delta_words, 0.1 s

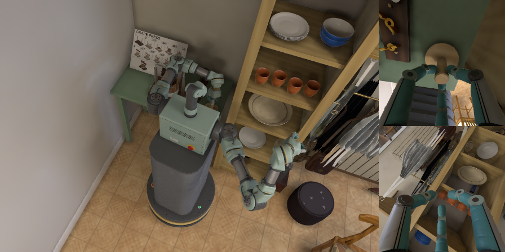R 592 1202 709, 59 56 59, -76 11 65, 30, tips 0 -23 147, 20 11 147, -20 11 147. L 260 1624 1269, 0 100 0, 93 0 35, 24, tips 0 20 147, 17 -10 147, -18 -10 147. Base. Camera 1713, 5 84 55, 100 -6 0

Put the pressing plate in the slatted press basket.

R right 0 open 1t500500500i500501500m500501500 L up 2 close 16t500488495i489506494m513508493 B500500500
